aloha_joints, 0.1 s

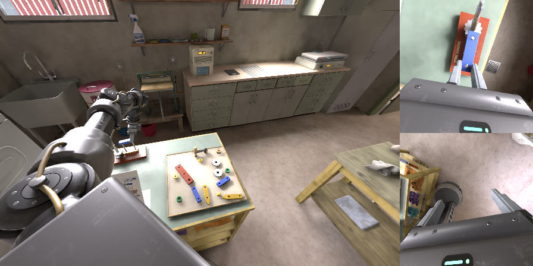R joints -27 134 18 109 -61 31 135, 449 -468 1202, 0 0 -100, 0 -100 0, 110. L joints 84 56 -126 34 -76 16 34, 385 756 946, -30 17 -94, 59 80 -5, 22. Torso joints 844. Base. Head 35 41. Camera 119 48 1548, 61 43 -66, 57 -82 0
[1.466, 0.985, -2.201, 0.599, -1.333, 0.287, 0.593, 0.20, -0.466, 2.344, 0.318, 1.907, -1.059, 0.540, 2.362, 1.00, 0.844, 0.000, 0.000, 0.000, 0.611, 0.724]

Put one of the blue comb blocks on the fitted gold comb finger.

[1.460, 1.017, -2.163, 0.670, -1.305, 0.223, 0.644, 0.00, -0.465, 2.344, 0.319, 1.909, -1.059, 0.540, 2.364, 1.00, 0.844, 0.000, 0.000, 0.000, 0.611, 0.724]
